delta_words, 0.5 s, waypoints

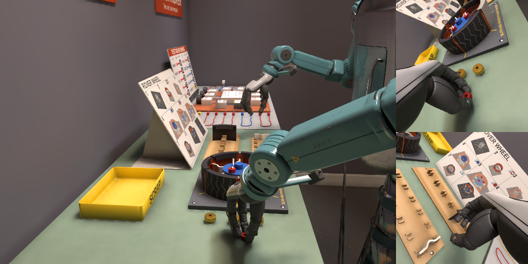R 206 278 1246, 0 100 0, -98 0 -21, 24, tips 15 27 124, 24 66 125, 6 66 125. L 85 384 606, 0 100 0, 45 0 -89, 9, tips 15 -34 124, 25 -58 126, 7 -57 125. Base. Camera 387, -1 27 96, 100 2 0

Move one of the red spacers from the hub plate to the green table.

R open 1t500500500i500500500m500500500 L right 0 tipaway 0 open 7t500504500i500497500m500496500 B500500500
